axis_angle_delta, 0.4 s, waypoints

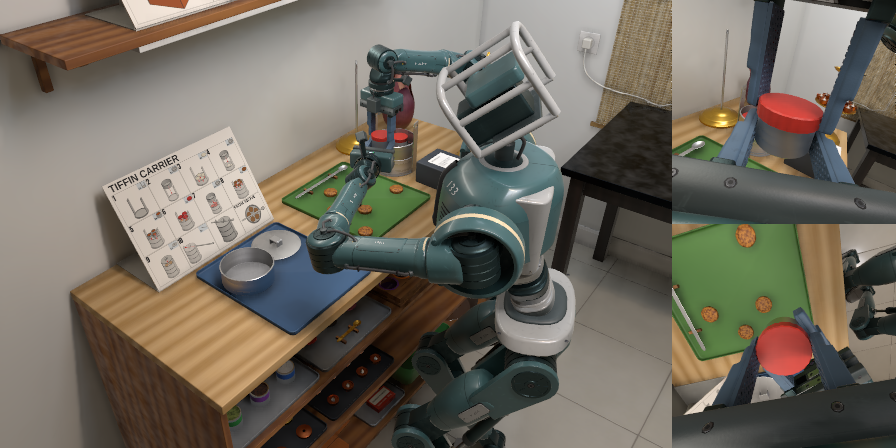R 367 -301 280, -1 1 -100, -92 40 1, 52. L 367 -307 249, -1 -100 1, -100 1 1, 49. Base. Camera -2 1194 1050, 26 -78 -57, -95 -30 -3

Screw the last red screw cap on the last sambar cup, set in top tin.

right position: 0.1 -0.1 -0.1; rotation: -0.12 -0.22 -0.97 2.3; gripper: 4.3
left position: 0.2 0.0 -0.1; rotation: 0.18 0.11 0.98 2.0; gripper: 6.8
base: 0.0 0.0 0.0
